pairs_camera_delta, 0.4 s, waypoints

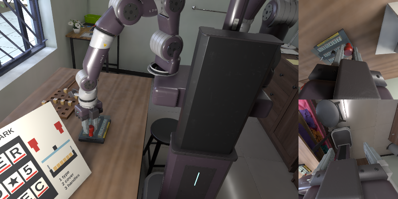R 427 -196 1082, -10 83 54, 99 12 -1, 94. L -243 117 845, -10 83 55, -69 34 -64, 29. Base. Camera 661, 10 -83 -54

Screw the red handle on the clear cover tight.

R: position x=+0 y=+0 z=-1 | L: position x=+0 y=+0 z=-1 rotation rx=-5.2 ry=+42.6 rz=+28.3 grip=-6 | base forward=+0 left=+0 turn_left=+0.0
